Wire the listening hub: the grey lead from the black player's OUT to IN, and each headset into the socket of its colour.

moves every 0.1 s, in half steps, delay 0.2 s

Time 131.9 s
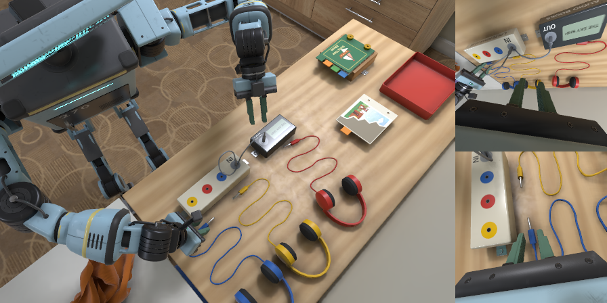C560 R478720316540582541571500430025e382662310 L521676379513582444597500523025e510652484

R500502500
hold
hold
R500500500500500500475
hold
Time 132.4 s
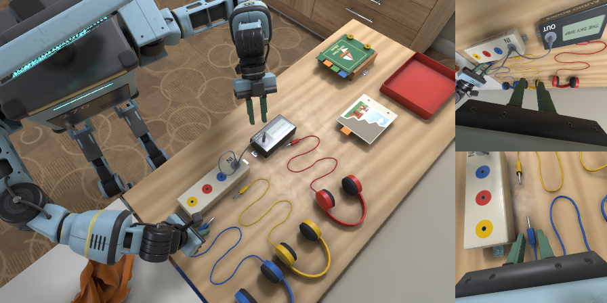C560 R478722316540582541571500430025e382663310 L521676380513582444597500523025e510652484

hold
hold
R500486500498496498500
R502460502493492493500
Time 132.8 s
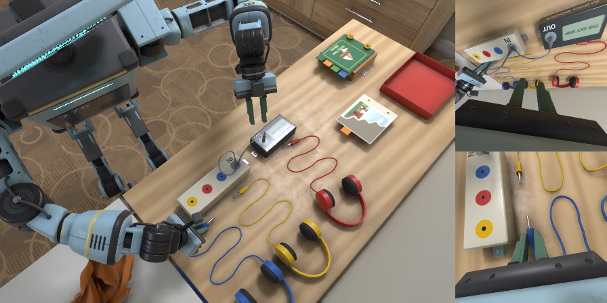C560 R478722316540582541571500430013e382663310 L521676379513582444597500523025e510652484

R503442509480480484500
R501440514466464474500
R502444521457454466500
R504446523452450463500
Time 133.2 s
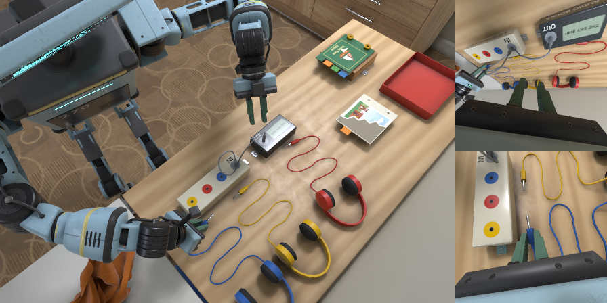C560 R479715317542582538576491435013e380659308 L521676379513582444597500523025e510652484

R504448523448448462500
R504448523446448464500e478458488
R504452525445450468500
R505458529442452471500
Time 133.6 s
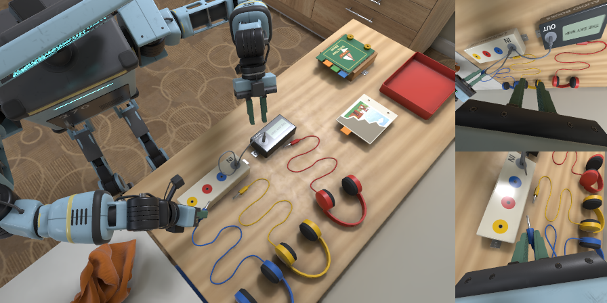C560 R479704321553581526585453476013e373651304 L521676379513582444597500523025e510652484

R506470536440452473500
R504484543438452474500
R503494551437454476500
R505498554437456478500
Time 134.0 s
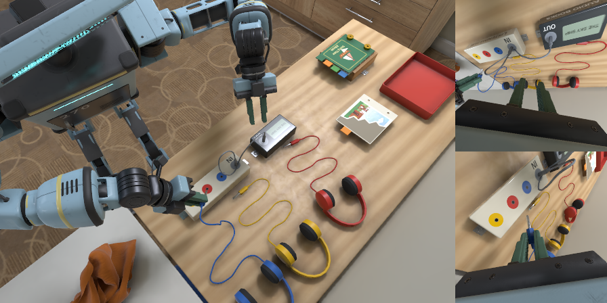C560 R480695327563576514570436531013e371642303 L521676379513582444597500523025e510652484

R505502554435456480500
R503508551430458481500
R505512550430462485500
R513514551431464486500
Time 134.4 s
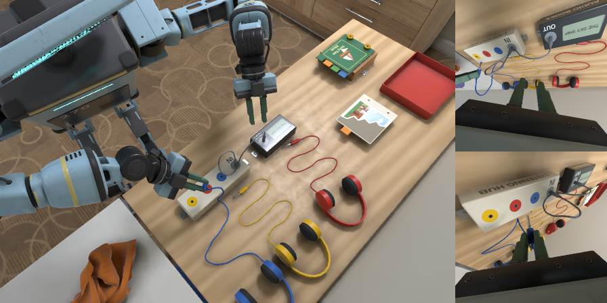C560 R481694339573568502541453578013e373636306 L521676380513582444597500523025e510652484

R528514548445472490500e552496540 L500500500
R544512540469484494500e555500544
R546506529488492498500
R531504518496498499500
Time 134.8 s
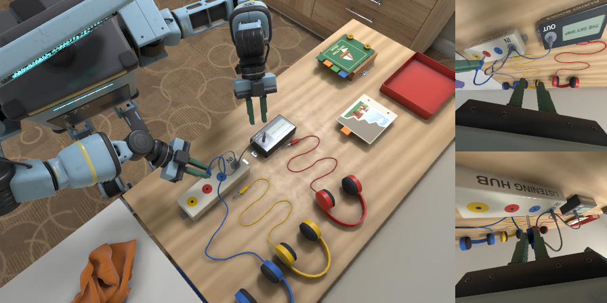C560 R484697349580559492515494599013e382635312 L521676379513582444597500523025e510652484

R517500507
hold
hold
hold
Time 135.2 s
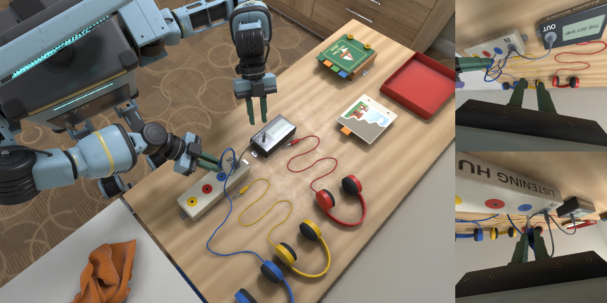C560 R491698354581558490512500599013e389635318 L521676379513582444597500523025e510652484

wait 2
R500504500
R500508498
R500512498
R500512498
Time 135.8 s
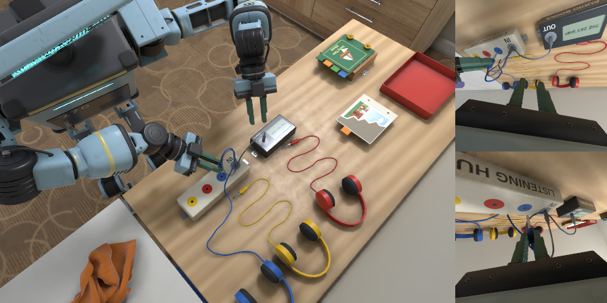C560 R491699354581558490512500599013e389636318 L521676379513582444597500523025e510652484

R500510498
R502510498
R502512498
R500512500
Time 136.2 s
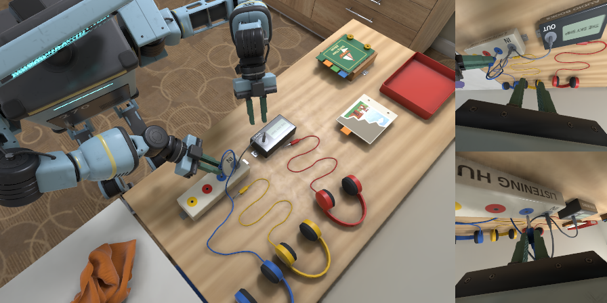C560 R491701353581558490512500599013e389638318 L521676379513582444597500523025e510652484

R498512502
R500512502
R500512500
R500512500
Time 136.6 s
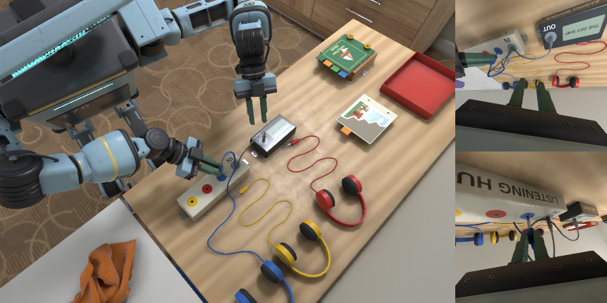C560 R491704353581558490512500599013e389640318 L521676379513582444597500523025e510652484

R500512500
R500512500
R500514500
R500516500
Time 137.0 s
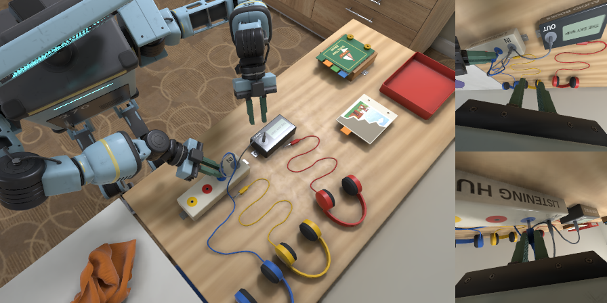C560 R492706353581557490512500599013e390642318 L521676379513582444597500523025e510652484

R500516500
R500516500
R500518500
R500522498
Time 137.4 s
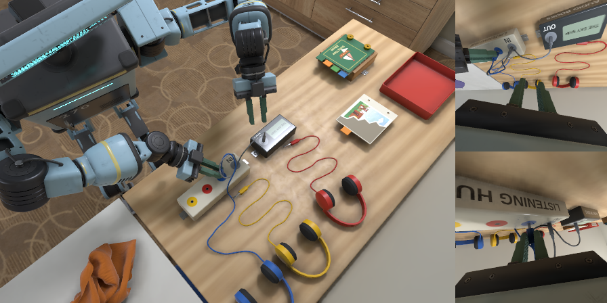C560 R491707353582557490512500599013e390644317 L521676379513582444597500523025e510652484

R500526498501500504500
R500526498
R500526500
R500526500
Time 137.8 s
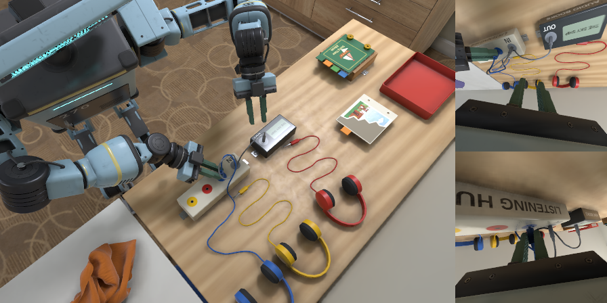C560 R492709353582557491512500599013e390645317 L521676380513582444597500523025e510652484

R500526500
R500530498
R500536498
R502502498500500500500
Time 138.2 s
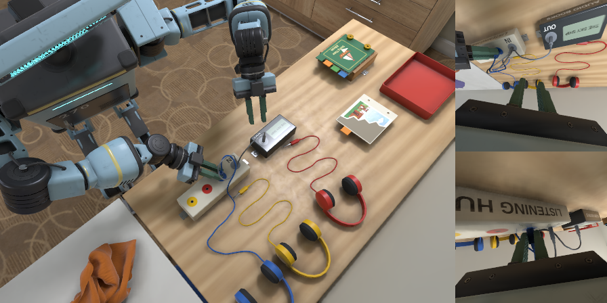C560 R492710353583555490512500599013e390647317 L520676380513582444597500523025e510652484

hold
hold
hold
hold
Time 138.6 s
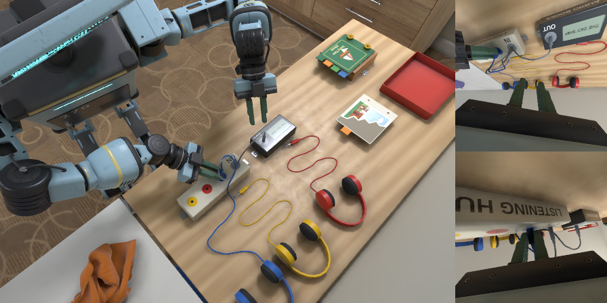C560 R492710353583555490512500599013e389648316 L521676379513582444597500523025e510652484

hold
R502498498
R502496498
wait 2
R500500500500500500500
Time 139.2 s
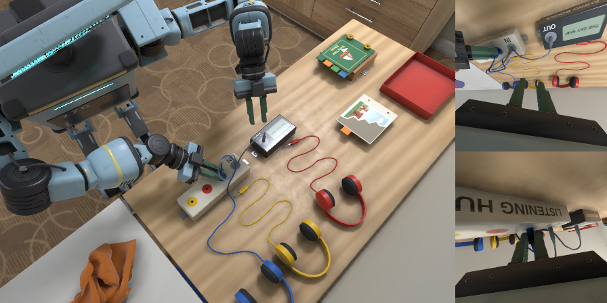C560 R492710353583556490512500599013e390647317 L521676379513582444597500523025e510652484

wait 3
R500500500500500500512 L497508491500488512500
L493516482501476527500
L491524472503464541500
L490528466503454549500
L488532463505448554500
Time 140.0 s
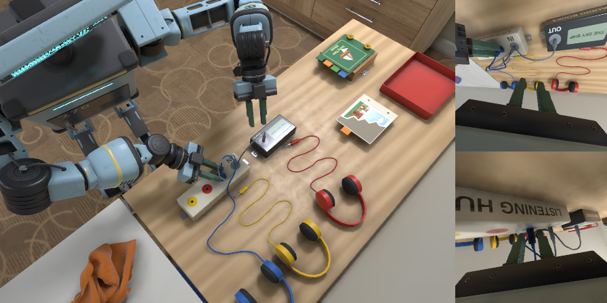C560 R492710353583556490512500599025e390647317 L520678378510583445595509531025e512654481

R496498499 L486532463506446554500
R480484500 L486532463510446555500
R456468496500502500500 L489532461513444553500
R431460479503506505500 L487532461515444553500
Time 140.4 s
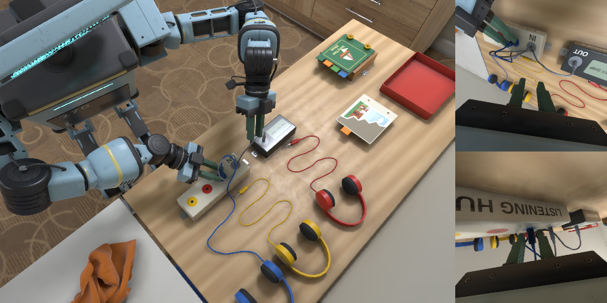C560 R491710353582556490512500599025e389647317 L518684370497586449568539562025e516660471

R409460461504510509500 L486532463517444552500
R398462445506512511500e418440457 L486532463521444551500e507518452
R394468436508514514500e409438461 L487530461521446551500
R392470432507516516500 L489530461524446549500
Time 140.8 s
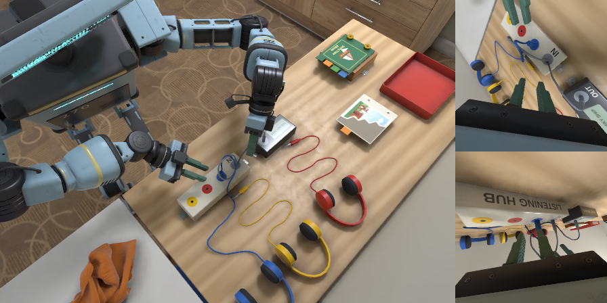C560 R477702349580558488516499599025e379639310 L515691362482587454518549585025e518666460

R394468432506518513500 L488530463528446550500
R394468432506518513500 L488530463530446546500
R392468432506518513500 L488530465529450542500
R392468432506518513500e379478486 L489534472523460533500
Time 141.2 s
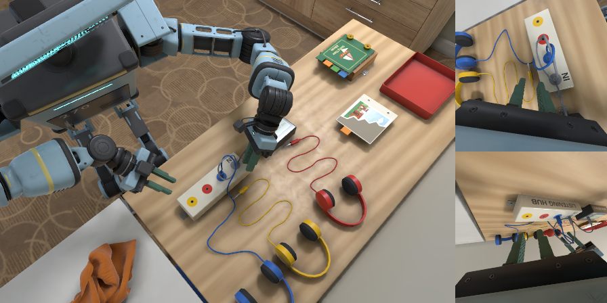C560 R455695335573566482527496596025e359627302 L512698354467585459466530589025e518670449

R392468432506518513500e371506485 L493538481516472523500
R393468430504518513500e370520491 L498532489510486514500
R391468429504518513500e370532499 L501520496
R390468431502520513500e379536509 L500510500
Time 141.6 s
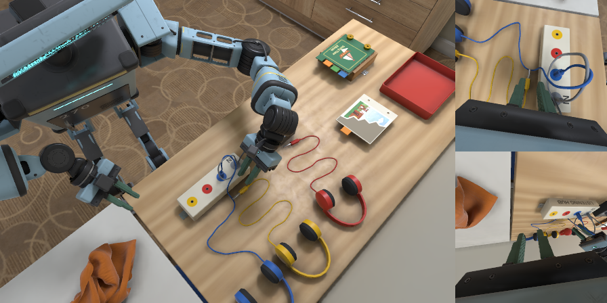C560 R432688321564573476540495592025e333623298 L510705347457582462436502577025e517675442

R392470432502520513500e385540516
R404472438502518511500e401538521
R417476444503516509500e418528524
R436480458501512506500e443524520
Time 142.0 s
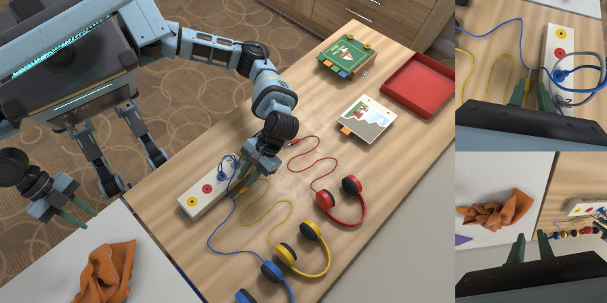C560 R409681306554579469552498585025e306630300 L510708347456582463435499576025e517676441

R454486471499508506500e465524512 L500500500
R477494484
hold
R500500500500502500500
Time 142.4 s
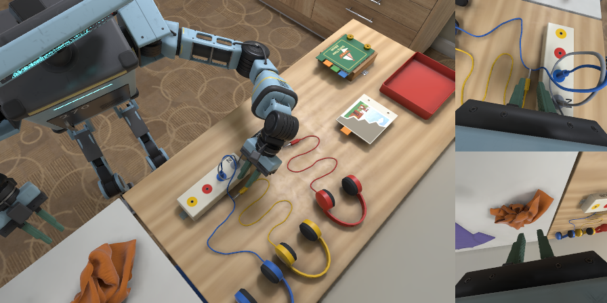C560 R394677297547582466559500580025e293636304 L510708347456582463435500576025e517676441

hold
hold
L501514496500498500500
L501530492
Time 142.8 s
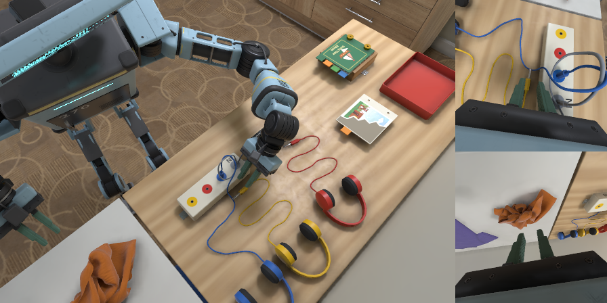C560 R393677297546582465560500580025e292637304 L510708347456582463435500576025e517676441

L500542490500498498500
L501542492498498498500
L501538496
L500532500
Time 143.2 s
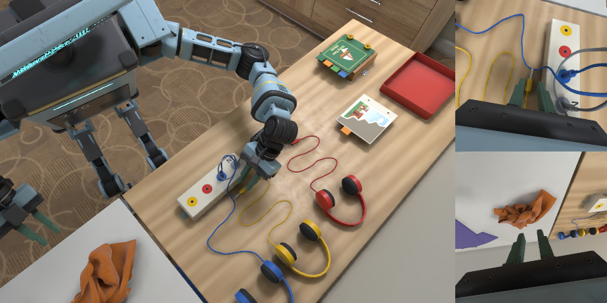C560 R394677297546582465560500580025e292637304 L510714346457582462434500575025e517678440

L500524500
L500516500
hold
L500502500
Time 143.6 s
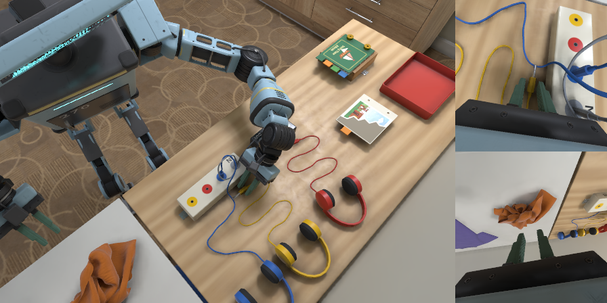C560 R394677297546582465560500580025e292637304 L511721345457582462434500575025e516680441

hold
hold
L500500500500500500475
hold
hold
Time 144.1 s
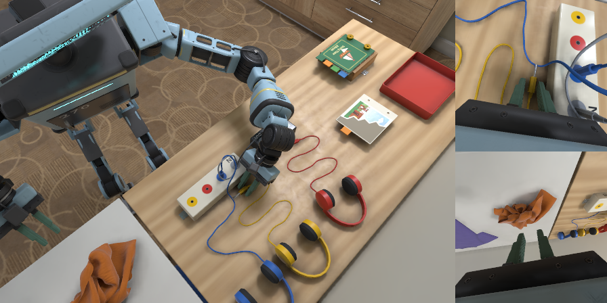C560 R394677297546582465560500580025e292637304 L511722345458582462434501575025e516681441

hold
L500484500498502498500
L500458500495506495500
L498436498484518485500
